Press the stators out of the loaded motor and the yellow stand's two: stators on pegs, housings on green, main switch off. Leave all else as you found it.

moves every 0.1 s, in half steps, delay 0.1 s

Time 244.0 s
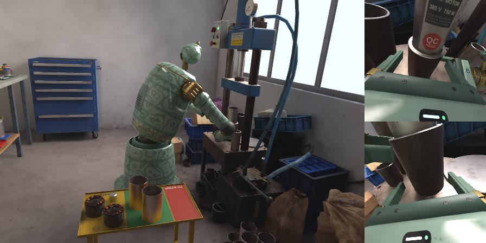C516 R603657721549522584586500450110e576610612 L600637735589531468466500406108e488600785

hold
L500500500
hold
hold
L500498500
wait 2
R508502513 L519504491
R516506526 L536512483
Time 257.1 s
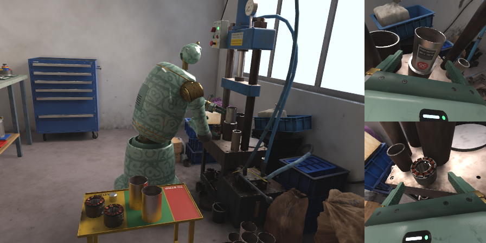C516 R570656724571550549557500418110e543628626 L595613737593528474473500404110e483592790

hold
hold
hold
R518510514e516490514 L521506491
R536524530 L546512484498498498500
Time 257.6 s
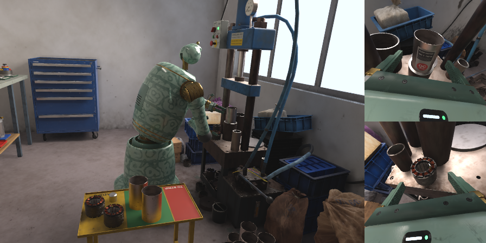C516 R570656724571550549557500418110e543628626 L595612736592528474473501404110e484592790

R551534538 L564518479
R552536540500498502492 L566518479
R547532536 L560516480
R536526528 L546512484
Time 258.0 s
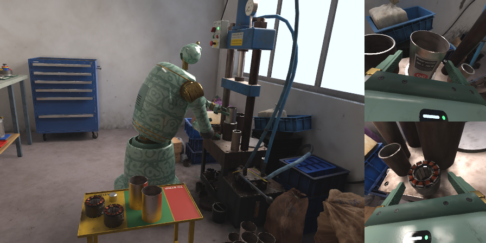C516 R579662731571550549557500418102e548624633 L607616733593527474474500404110e494597785

R520514514 L525506493
R505502505500498500460 L508500497500498500460
R500498500500500500460 L498498500500498500460
R498498500500500500460 L498498500500500500460
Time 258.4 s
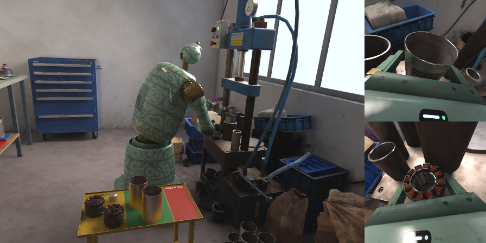C516 R585666735571550550557500418076e550622638 L614618731593527475474500403092e500599782

R498498500500500500490 L498498498500502500490
R498498500500500500490 L498498498500500500490
R498498500500500500490 L498498500500500500490
hold
hold
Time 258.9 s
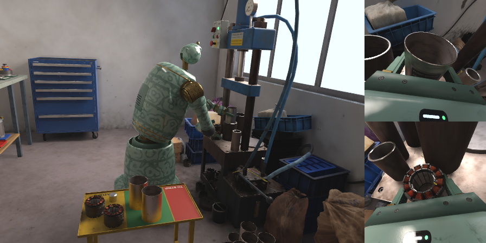C516 R584666735571550550557500418076e549622638 L614618731593527475474500403084e500599782

R498472498 L498474498
R497444490 L492448497
R493420465 L461436493
R487414435502502498500 L426446488
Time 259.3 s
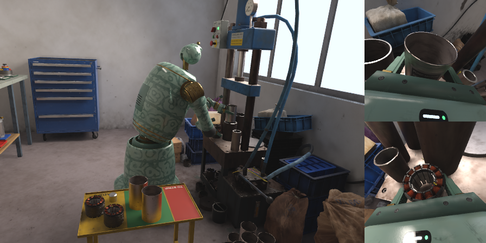C516 R584660733570551550558500418076e550622636 L612612731593527475474499403084e500596784

R487416417502504498500e508518422 L403464487
R492420412502506498500 L399476485
R504424409502512498500 L414484487
R514426407502518498500 L436490488500498500500
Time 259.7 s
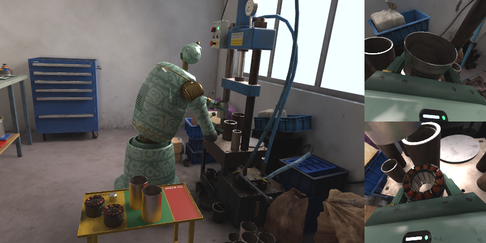C516 R581645716571551548556500417076e552626621 L593606728593527475474500403084e488592789

R526428408500526498500 L465492493
R532428405500530498500
R534428407500532498500
R534430409499530496500
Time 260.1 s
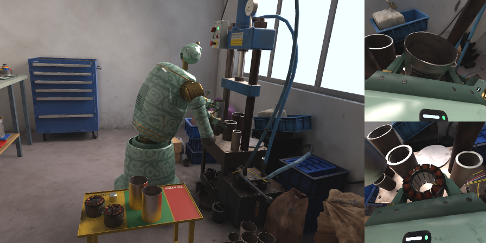C516 R587632697578551535541500409076e547629611 L587605727593528476475500403084e483592790

R528440424499526496500
R521454443502520498500
R510472468502512498500
R502482488
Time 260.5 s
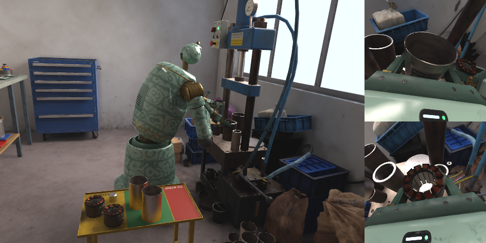C516 R592623683583551522526500403076e542631609 L587605727593528476475500403084e483592790

hold
hold
hold
R498492498500500500500
hold
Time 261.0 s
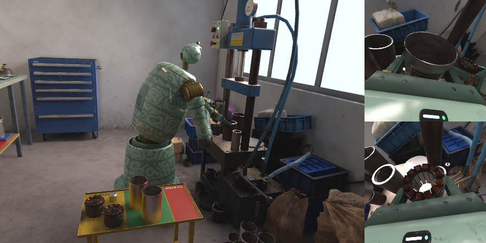C516 R592622683584550521524500403076e542631609 L587605727593528476475500403084e483592790

L496498499
hold
hold
hold
B499500498
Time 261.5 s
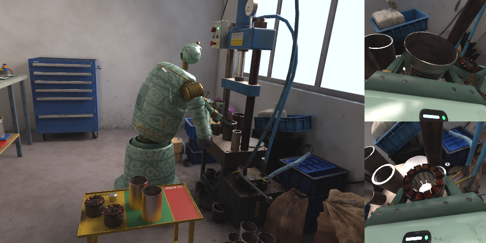C516 R593622683584551521524500403076e542631609 L587605727593528476475499403084e483592790

B497499492
B493498483
B490497474
B486496466
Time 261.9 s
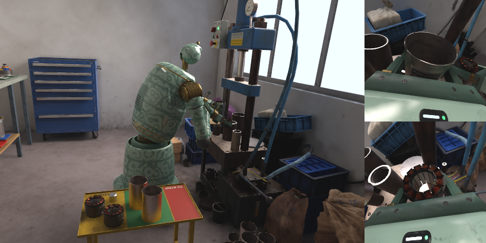C516 R592622677584551518521500402076e540631606 L588605721592528473472499404084e485592788

B482495458
B479494450
B476494441
B474493435
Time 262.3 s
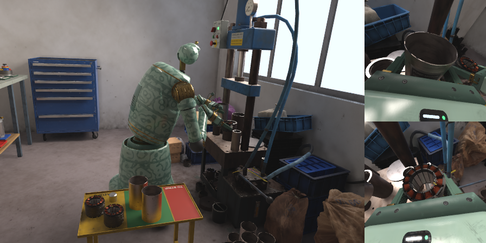C516 R588622654586551507508500400076e528631592 L590605699588528461459500409084e495592780

B472493431
B469492426
B467492421
B466492418
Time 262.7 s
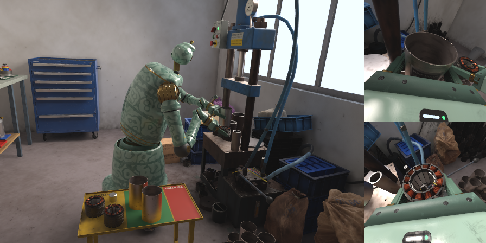C516 R576622619586551489487500401076e506631572 L587605663578528443441499419084e511592762

L496496501500500498500 B466492416
B465492416
B465492415
B465492415
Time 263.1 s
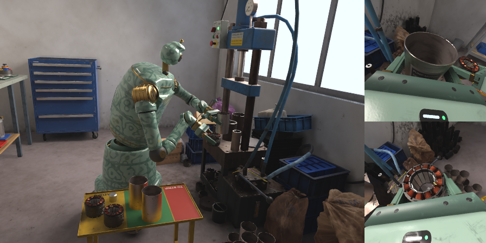C516 R549622579579551466461500408076e464631551 L571605617560527424421500438084e526592731

L498496502 B466492417
B468492421
B469492425
B471492429
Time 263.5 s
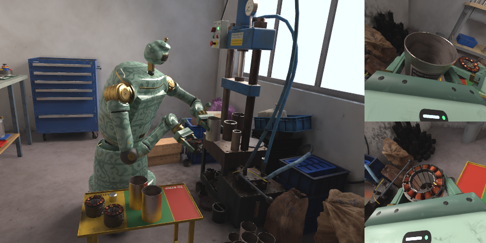C516 R522622554571551451443500418076e438631544 L552605587543527414410500456084e531592710

B473493434
B476494441
B479494448
B482495456
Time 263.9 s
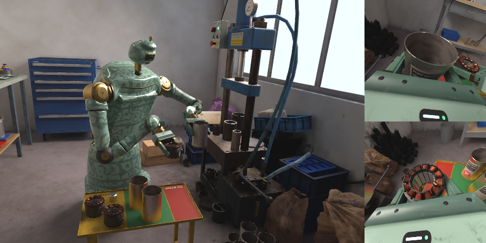C516 R494622537560551438429500430076e408631543 L529605564526527407404500473084e531592688

B485496463
B488497472
B492497482
B496498491
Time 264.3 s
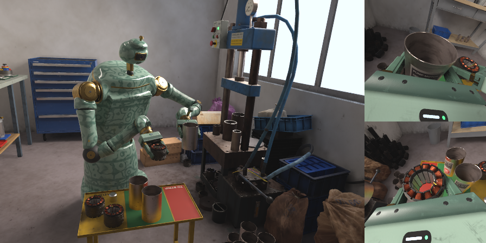C516 R478622530554551433422500438076e391631545 L516605553516527405401500483084e530592675

hold
hold
hold
hold
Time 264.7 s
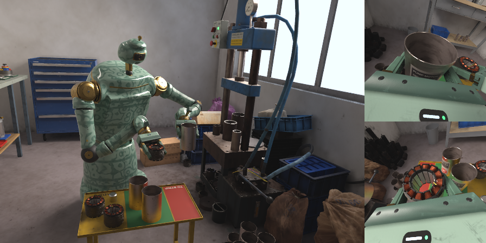C516 R476622529553551432421500438076e388631545 L514605552516527405401500484084e529592673

R471506506500506500500 L478502485500504500500
R441520510500512500500 L457508465500508500500
R415534511498518500500 L435514448500512500500
R399542511498522500500 L423518438500514500500
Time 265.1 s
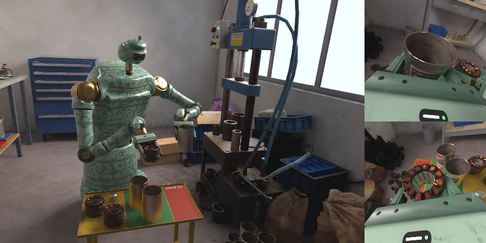C516 R468625530549551429418500443076e383632547 L509607547512527405401500487084e529595669

R391548514498524500500 L416522432500514500500
R389550515498524498500 L414522431500516500500
R391552516498522500500 L414526433500516500500
R391554518498522500500 L419536434498516500500
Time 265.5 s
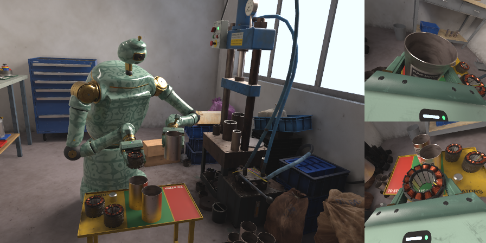C516 R447637532537550422410501457076e364632553 L492612532502528404400500498084e525605651

R393554518498522500500e414474517 L426552443498514500500
R400554519498520500500e421472514 L435568452500512500500
R415546515498516500500 L448584460500508500500
R435534513498512500500 L460594469500506500500
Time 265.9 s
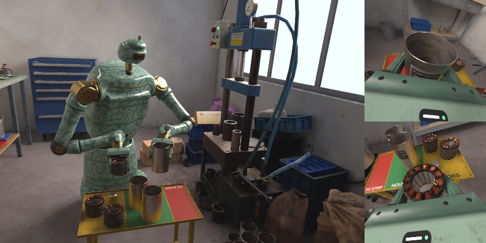C516 R426649535526550417404501471076e346627556 L477625520493527404400500508084e517612638

R465514507 L469594478500506500500
L474588485
L485574492502504500500
R498494502 L494556499
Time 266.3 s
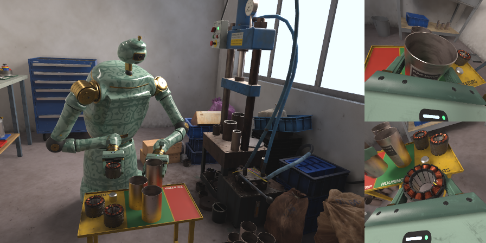C516 R420653536522550416403500474076e340624558 L471644515489527404401500511084e506620634

L498542502500500500500
L499534504
L500520502
L500506502500500500524
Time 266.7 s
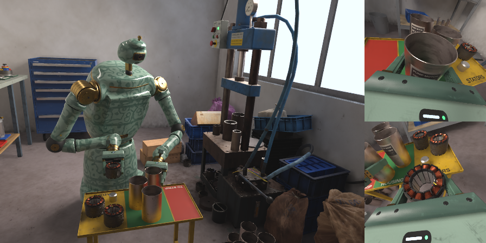C516 R420653536522550416403500474076e340624558 L471653515489527404401500512084e500624635

L500498502
hold
hold
hold
hold
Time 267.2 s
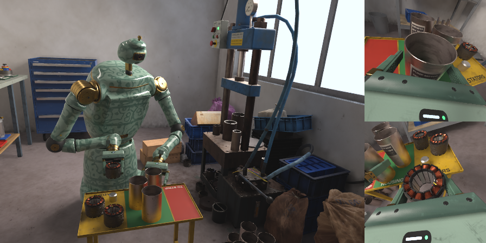C516 R420653536522550416403500474076e340624558 L471653515489527404401500512108e499624635

L501490522
L504478546
L507466568
L510452575e535486570
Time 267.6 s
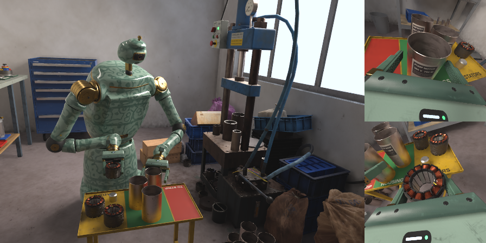C516 R420653536522550416403500474076e340624558 L471651521489528405401500511108e502623639

L509434569
L507418554
L505406536
L503400524
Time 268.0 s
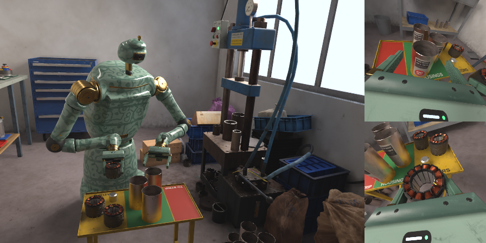C516 R420653536522550416403500474076e340624558 L473637534489528405401500511108e510619651

L502398518
L502404516
L500422514
L499442510
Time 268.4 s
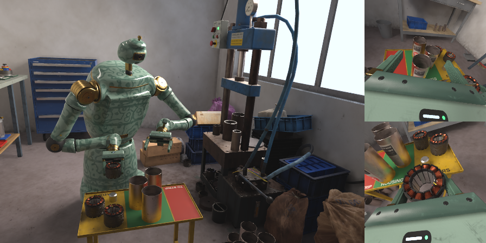C516 R420653536522550416403500474076e340624558 L474617538489528405401500511108e519611650

L501468506
L500488502
hold
hold
hold
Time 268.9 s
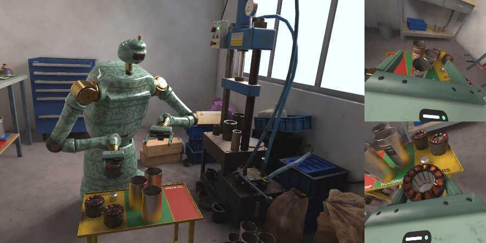C516 R420653536522550416403500474076e340624558 L474612538489528405401500511108e522608649

R507492475 L522482487497492496500
R513492444 L547466472497484490500
R519492413 L571454458496476484500
R523490398500502500500 L586444450495470480500
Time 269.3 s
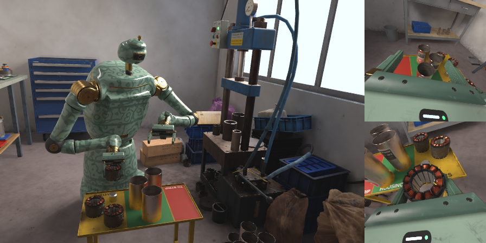C516 R422653528522550416403500474076e340624554 L480607534497527404400505504108e522608647

R526488390 L592438448495468480500
R524492394e519486427 L592436449495466480500
R517510417e516486441 L593430455497466480500
R511532448 L592424462497468478500
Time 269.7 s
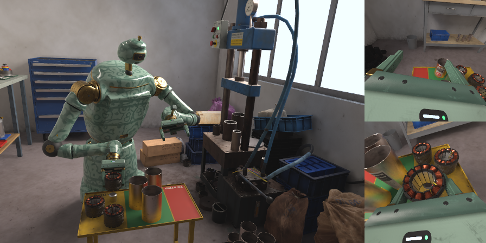C516 R427653506522550416403500475076e344622541 L499595524523522405404518481108e524604636

R503542477 L585416473499470478500
R499542496 L581410485503470477500
R499540504 L573404500507472477500
R501530504 L564398514509476477500
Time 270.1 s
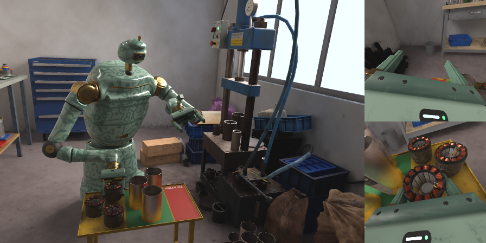C516 R428663501521550416403500475076e346622536 L517577519546518413414534462108e526597626

R501516506500498500500 L554396527511478476500e512454470
R499512506500498500528 L547396536513480478500
L540396543515482480500
L537394548516484482500
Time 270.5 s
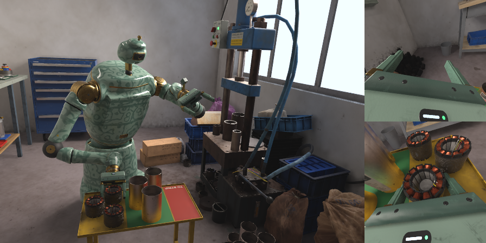C516 R429666501522550416403500474102e347622536 L530553526562517424429552453108e530583618

L535394550516484482500
R499496504 L535394550517484480500
R495482521 L533396550517484480500
R489464540500502498500 L533394550518484482500
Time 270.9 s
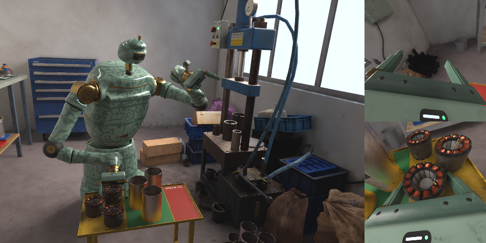C516 R428665503522550416403500474102e346622537 L537531536573517433442567454108e532570615

R483444555501500492500 L533394550516486482500
R481434557502500484500 L533394550516486482500
R487444536503498475500 L533394552514484482500
R495460511504498467500 L529394555512484482500
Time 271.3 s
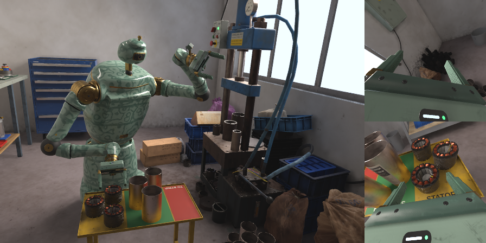C516 R425654513526549417404508474102e341621542 L543512545580515442454578457108e533558614

R518460502501492466500 L523398555508486485500
R541450509498488470500 L518396560503488490500
R569444519492484485500e536516485 L513398565497490492500
R588442527488482500500e568536493 L509398567491490495460
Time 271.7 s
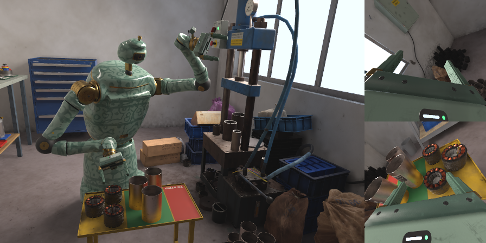C516 R430645514541543419409529469102e338618539 L548491557586510450466584457108e533544616

R599444529483482508500e587542501 L503402570486492498460
R601446531483482512500 L498402573480494501460
R601446531484480514500 L494404575478494503473
R599446531484480514500 L493410571478494503500
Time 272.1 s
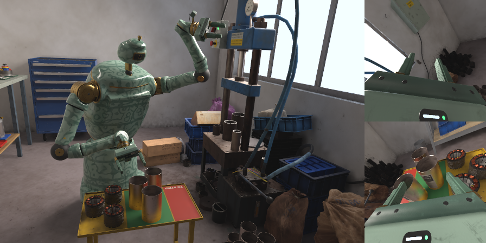C516 R453633521550536421414517452102e360628540 L548468574589504455469578445040e530528620

R599446531483480512500 L492424560480496503500
R595448532485482512500 L494444545484498502500e487468508
R578458526487484510500 L497470525e492486499
R557470519491488507500 Le498498498
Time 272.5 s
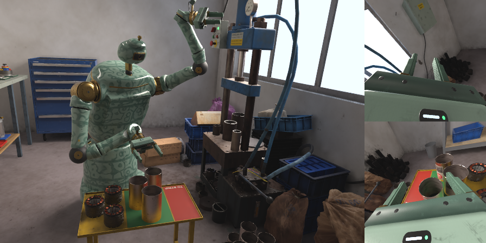C516 R472622528557531424420503441102e380630541 L547456583590501456468571437040e527521622

R530482510495494505500 L498498500500498498500
hold
hold
hold
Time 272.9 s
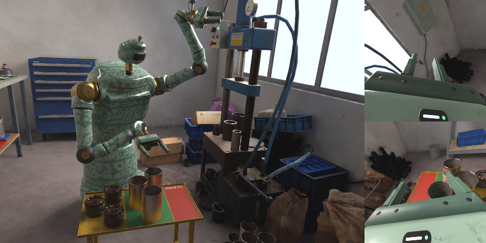C516 R476620529558531425421499439102e384630541 L547456583590500457469571436040e527521622

hold
L498498502
hold
B499501503
B496506511
R500498502 B491512523
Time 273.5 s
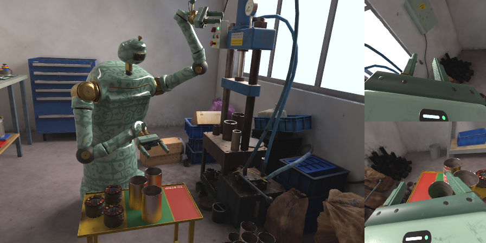C516 R477620530559531425422500438102e384630541 L547456584590500457470571436040e527521622

B486518536
B482524548
B478529558
B474532567
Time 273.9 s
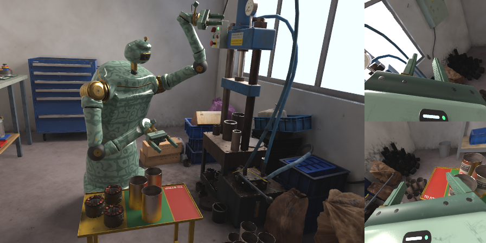C516 R493620556569531434431500428102e400630554 L555456619595500470479571433040e530521655

B472535573
B470537578
B469538580
B468538579
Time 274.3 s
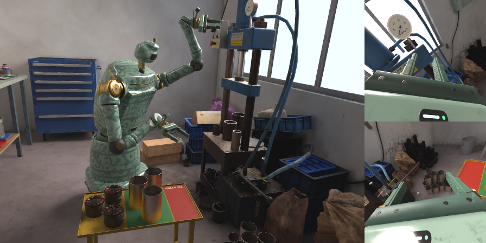C516 R509620595580531448446500416102e416630572 L558456669599500489492571430040e528521692

B470537576
B472535572
B475532566
B478528557
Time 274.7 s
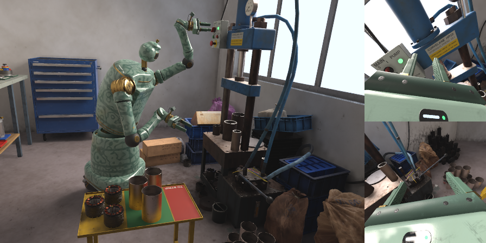C516 R518620642589531467465499406102e432630600 L549456725599500511507571430040e514521742

B482523547
B486518536
B492512523
B497505510
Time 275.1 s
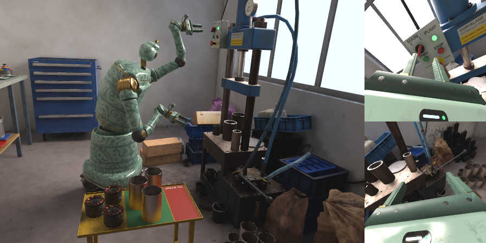C516 R518620670593531479478499403102e439630619 L538456757597500523516571431040e500521772

hold
hold
hold
hold
